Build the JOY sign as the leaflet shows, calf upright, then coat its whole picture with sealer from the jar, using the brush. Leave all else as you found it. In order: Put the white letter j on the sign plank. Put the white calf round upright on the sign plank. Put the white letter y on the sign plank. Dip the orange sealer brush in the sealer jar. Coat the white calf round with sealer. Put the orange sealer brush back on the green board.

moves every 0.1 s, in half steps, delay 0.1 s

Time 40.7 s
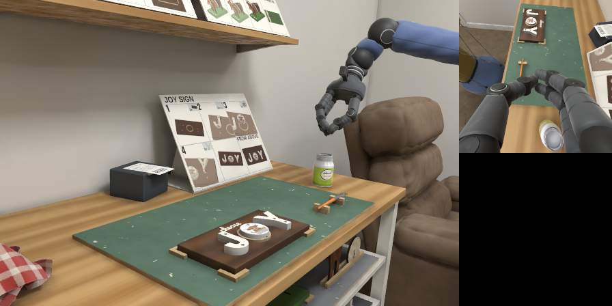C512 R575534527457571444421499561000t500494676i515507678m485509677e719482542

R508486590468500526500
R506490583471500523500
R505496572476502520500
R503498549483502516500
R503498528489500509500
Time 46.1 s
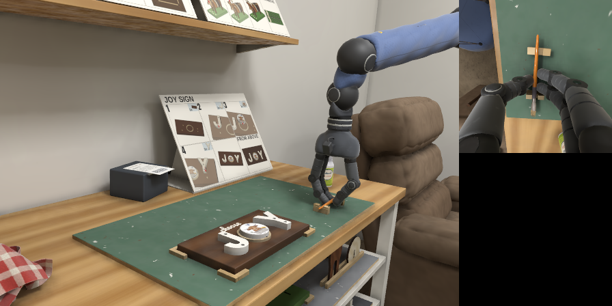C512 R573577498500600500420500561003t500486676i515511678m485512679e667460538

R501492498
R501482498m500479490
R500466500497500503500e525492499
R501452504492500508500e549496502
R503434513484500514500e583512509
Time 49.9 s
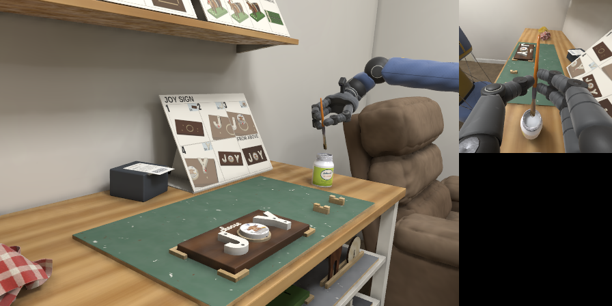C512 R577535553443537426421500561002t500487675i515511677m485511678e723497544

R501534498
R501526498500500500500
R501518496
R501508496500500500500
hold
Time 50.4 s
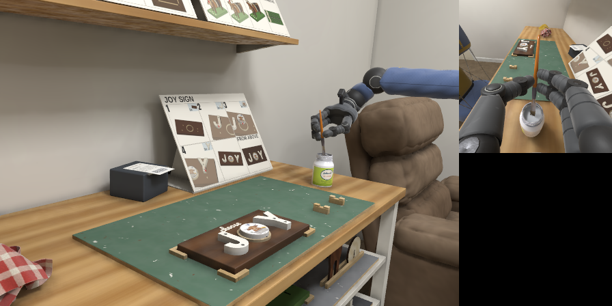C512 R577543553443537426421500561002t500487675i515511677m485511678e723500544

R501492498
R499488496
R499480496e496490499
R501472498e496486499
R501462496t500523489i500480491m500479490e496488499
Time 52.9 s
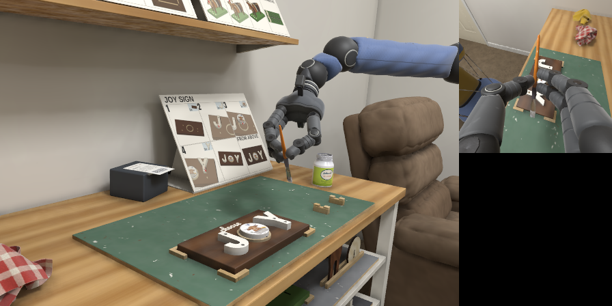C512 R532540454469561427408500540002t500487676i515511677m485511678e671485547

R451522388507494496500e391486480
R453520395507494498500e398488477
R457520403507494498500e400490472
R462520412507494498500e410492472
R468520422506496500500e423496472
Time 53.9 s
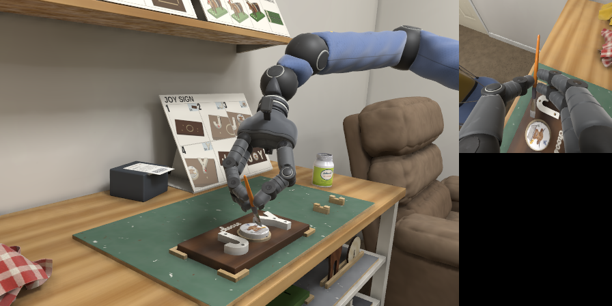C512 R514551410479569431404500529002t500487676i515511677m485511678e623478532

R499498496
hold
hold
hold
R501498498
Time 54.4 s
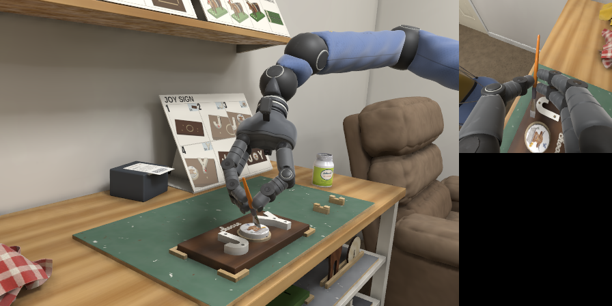C512 R513551409479570432404500530002t500487676i515511677m485511678e622477531

R502500501
hold
R501498498
hold
hold
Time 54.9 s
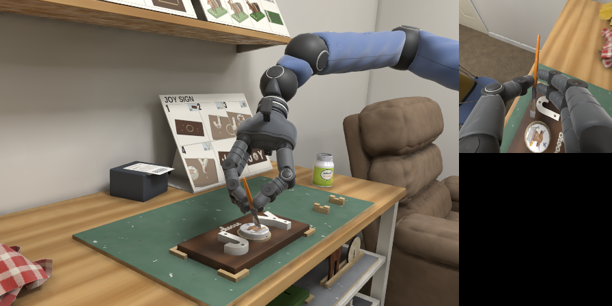C512 R513551409479570432404500530002t500487676i515511677m485511678e622478531

hold
hold
hold
hold
hold
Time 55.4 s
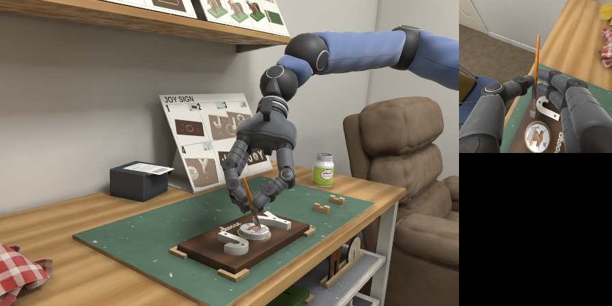C512 R513551409479570432404500530002t500487676i515511677m485511678e622478531

hold
hold
hold
hold
hold
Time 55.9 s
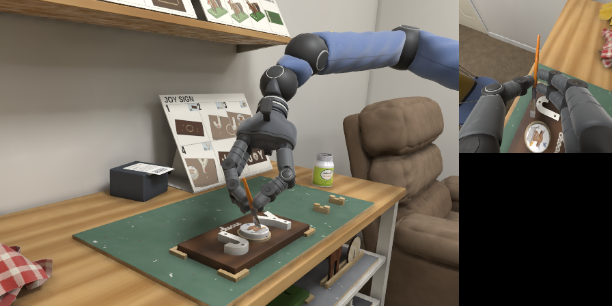C512 R513551409479570432404500530002t500487676i515511677m485511678e622478531

hold
hold
hold
hold
hold
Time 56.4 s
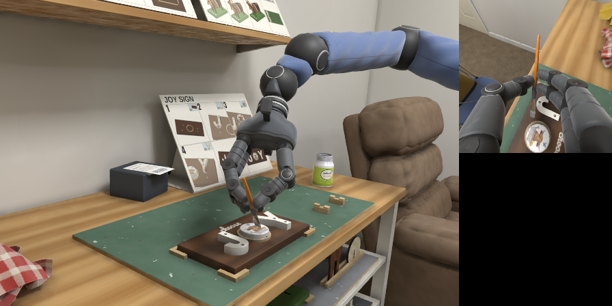C512 R513551409479570432404500530002t500487676i515511677m485511678e622478531

hold
hold
hold
hold
R495504526
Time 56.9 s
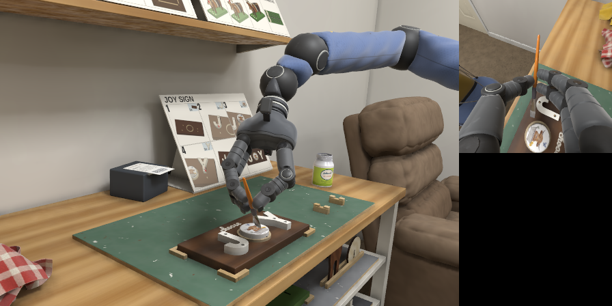C512 R513551409479570432404500530002t500487676i515511677m485511678e622478531

R492512552
R493518548
R494520529499502502500
R497518512
R499514502500500500500e501506502
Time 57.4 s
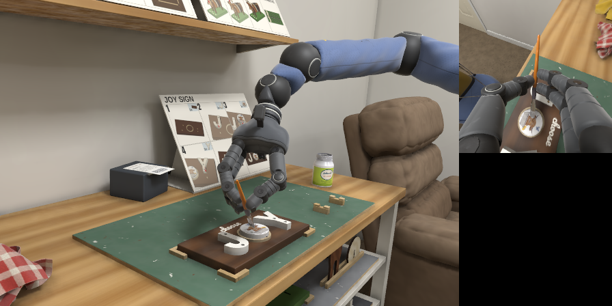C512 R511556420478569431405499530002t500487676i515511677m485511678e626481534

R491506502
R486502506
R492500512t500523489i500479489
R504498514
R516498509
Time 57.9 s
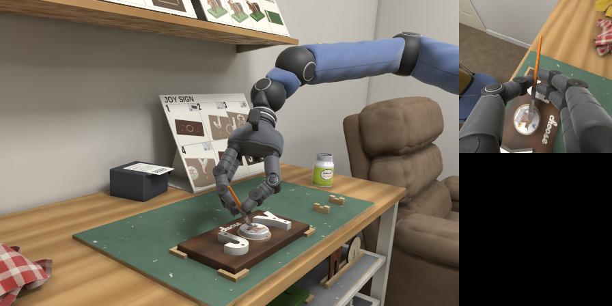C512 R510557422478569431405500530002t500487676i515512678m485510677e625482534

R521498500
R516498488
R508500479
R495500480
R483498485e483500493
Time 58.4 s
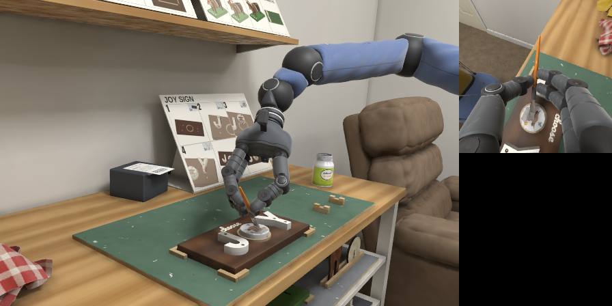C512 R513558421478570432405500530002t500487676i515511678m485511677e628482535

R479498494e485498494
R482498505
R492498514
R503500518
R518500511
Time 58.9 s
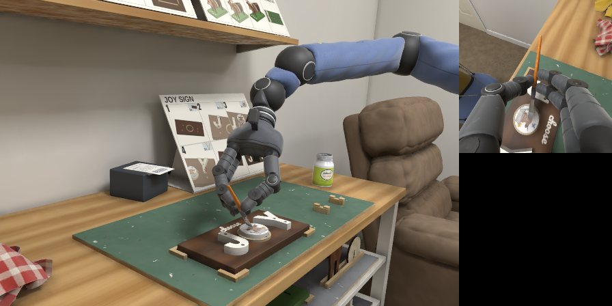C512 R509557422478569431405500530002t500487676i515511678m485510677e625481534

R525498501
R520498487
R510500478
R494500477
R481498480e478498490
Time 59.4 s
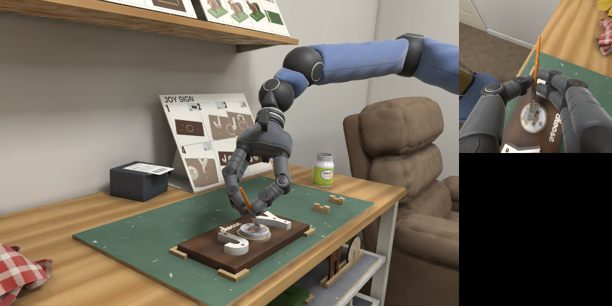C512 R513558421478570432405499530002t500487676i515511678m485510677e628482536

R475498493
R479498507
R491498518
R504498522
R519500514
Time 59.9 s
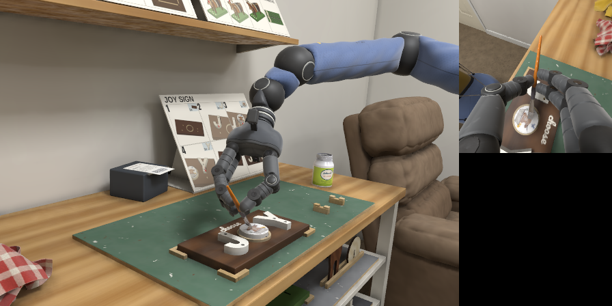C512 R509557422478569431405500530002t500487676i515511678m485510677e625481534

R527500501
R523498486
R513498475
R495498474e487498494
R479498479
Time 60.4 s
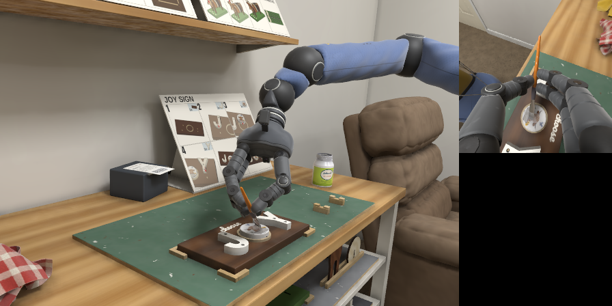C512 R514558421478570432405499530002t500487676i515511677m485510677e628482536

R473498492
R475500507
R488498520
R504498524
R520498516
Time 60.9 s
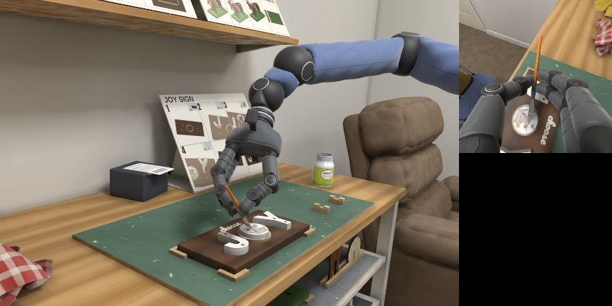C512 R509557422478569431405500530002t500487676i515511677m485510677e624482534

R530500504
R527500487e517500507
R518498472
R497498468
R478500475
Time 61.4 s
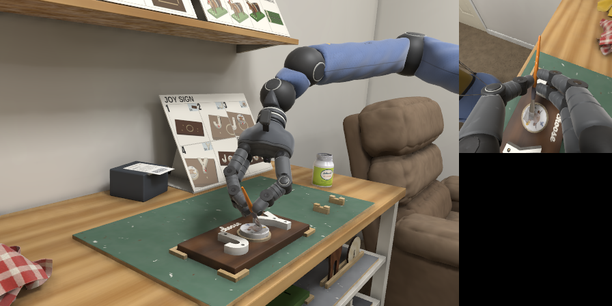C512 R514557421478570432405499530002t500487676i515511677m485510677e629481536

R467500491t500523488i500479489m500481491
R469498506
R484498506
hold
hold
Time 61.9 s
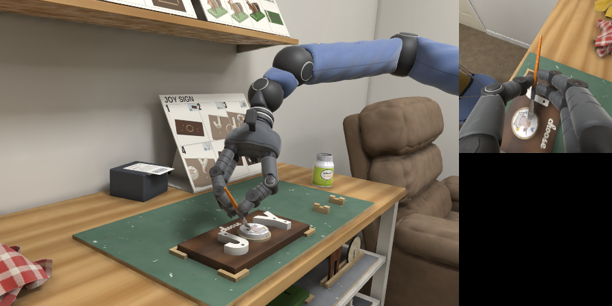C512 R508558420478570431405500530002t500487676i515511677m485510677e623482533

hold
hold
R499498498
hold
hold
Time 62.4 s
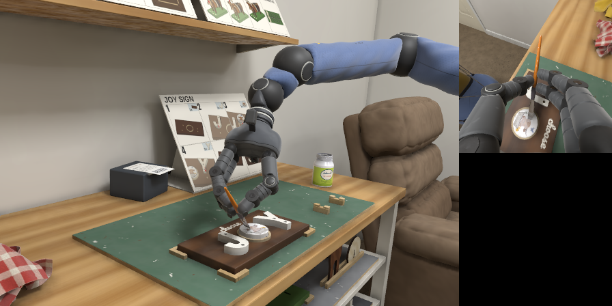C512 R508558420478569432405500530002t500487676i515511677m485510677e623482533

hold
hold
R514500487e509498505
R528500483
R532498499
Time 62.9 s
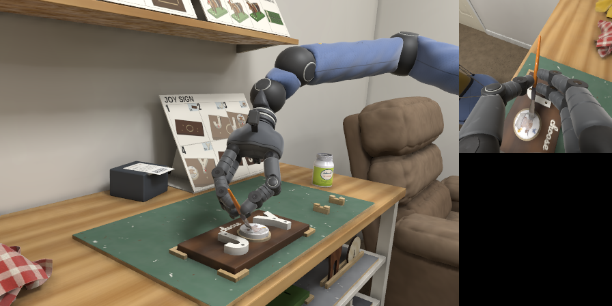C512 R510558418478569431405500530002t500487676i515511677m485511677e624481533

R526498518
R508498531
R485500531
R468500518
R464500496e472498488
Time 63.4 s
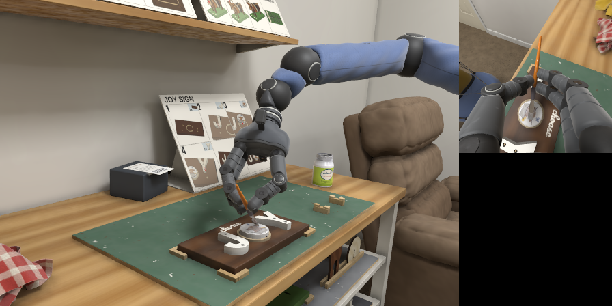C512 R512558425478569431405500530002t500487676i515511677m485510677e629482536

R474498474
R492498460
R515498463
R532498474
R538498498e531504515
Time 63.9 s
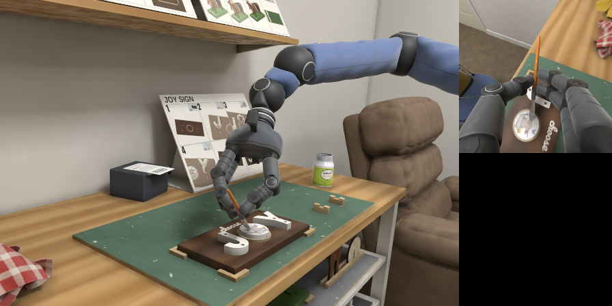C512 R510558418478570432405500530002t500487676i515511677m485511677e623482533

R534498520e539502517
R511498534e528504512
R485500537e507508504
R462500523e487504496
R456500500
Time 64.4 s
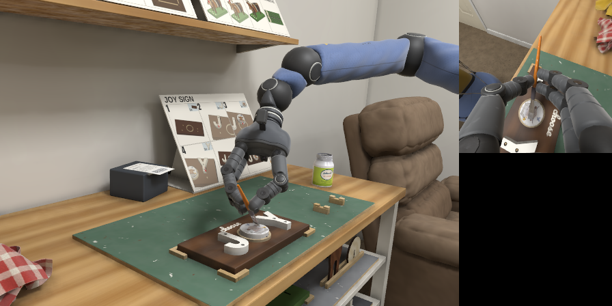C512 R512558425478569431405500530002t500487676i515511677m485510677e629482536

R468498472
R488498455
R515498454
R536498467e514506508
R545498494e535502516
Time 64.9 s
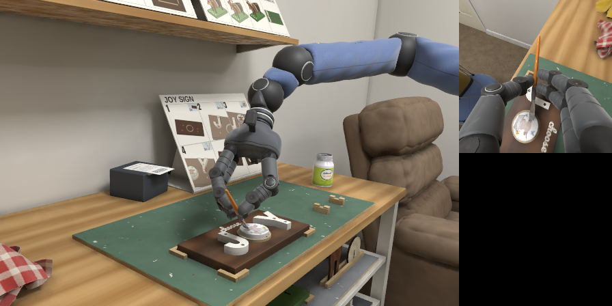C512 R509558417478570432405500530002t500487676i515511677m485511677e622482533

R541498518e543504518
R519500536e535506516
R494500544
R469500535i500478489m500482492
R456500517
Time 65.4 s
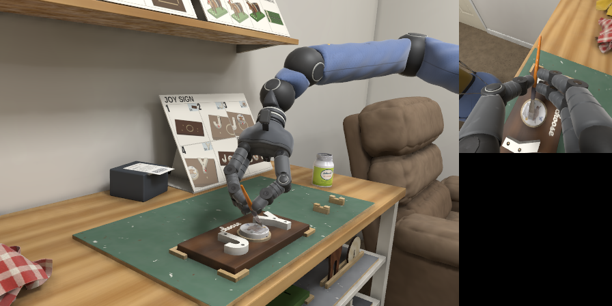C512 R514558425478569431405500530002t500487676i515511677m485510677e630482536

R455498489
R464498467e461498483
R486498454
R512498449
R534498462
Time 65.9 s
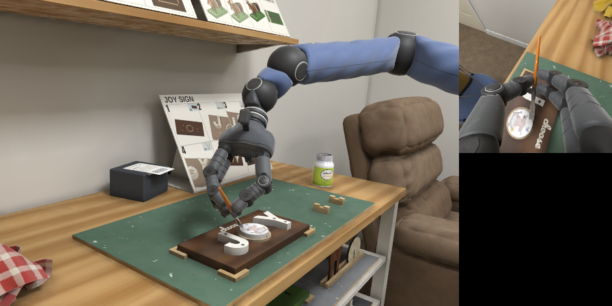C512 R506558419479570432405500530002t500487676i515511677m485511677e621481532

R543498479
R545498502e537504517
R540500522e543502518
R519500536e537506517
R496500545e522506510
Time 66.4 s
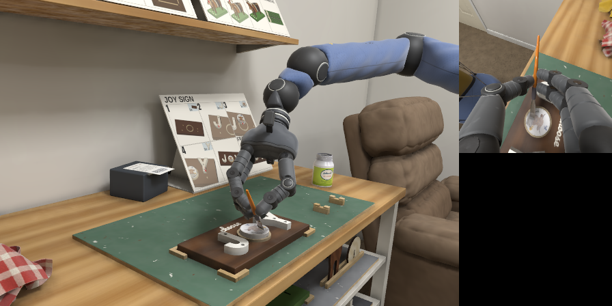C512 R516558420478570432405499530002t500487676i515511677m485511677e628482535

R474500540e503504503
R459498526
R454500501
R455498481
R474498461
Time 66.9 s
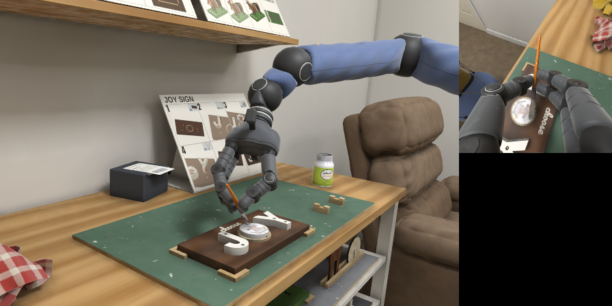C512 R507558426479569431405500530002t500487676i515511677m485511677e626482535

R493498450e476500489
R516498451
R534498462
R544498485
R543498502
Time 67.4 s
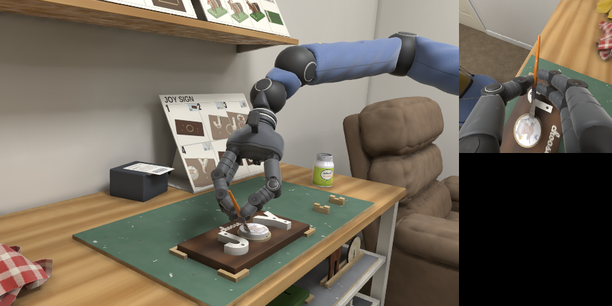C512 R510558416478570432405499530002t500487676i515511677m485511678e622482532

R526498503
R508500500
hold
hold
R501498498
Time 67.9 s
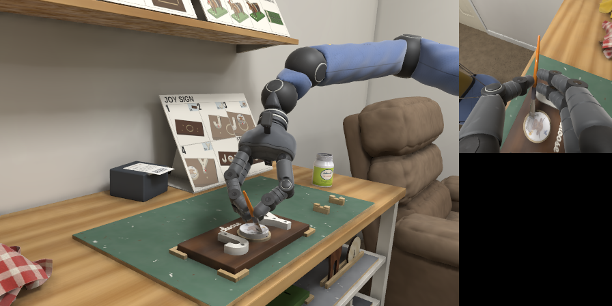C512 R515558417478569431405499530002t500487676i515511677m485511678e626483535

hold
hold
hold
hold
hold
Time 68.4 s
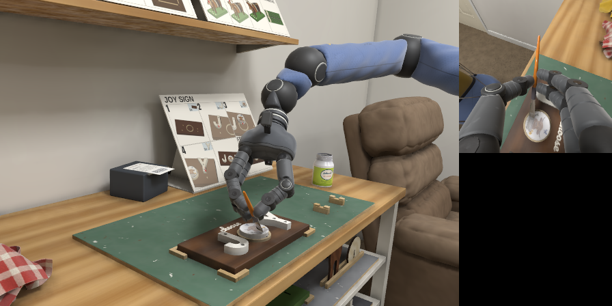C512 R515558417478569432405500530002t500487676i515511677m485511678e626483535

R475498493e480498490
R452500493e463498483
R450500507
R465498528
R486498542
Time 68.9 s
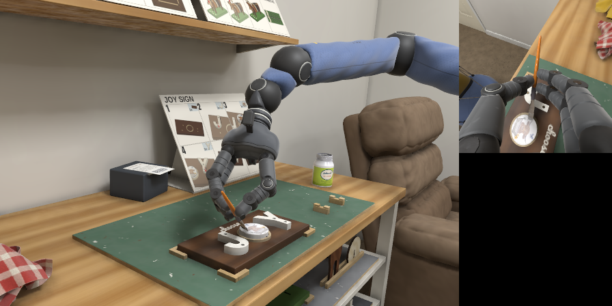C512 R506558418479570431405500530002t500487676i515511677m485510677e621482532

R506498545
R528498535e541500518
R545498517e546498519
R549498495e539504517
R544498477e524506511
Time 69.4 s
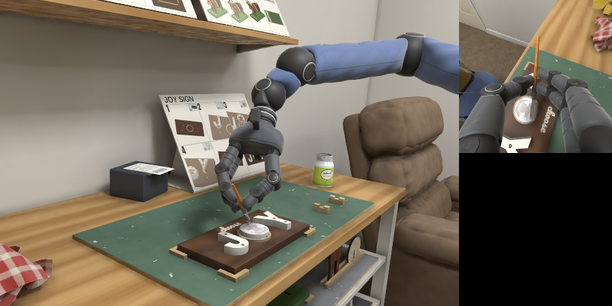C512 R511558427478569432405499530002t500487676i515511677m485511677e628482536

R525500461e503506503
R508500450e483508495
R484500452e466506488
R464498465e457502482
R454498485
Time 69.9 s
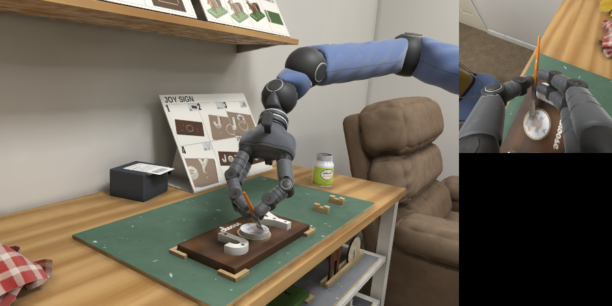C512 R514558417478570432405499530002t500487676i515511677m485511677e627482535

R453498505
R464498525
R480498540
R505498543e527502514
R527500537e539500517
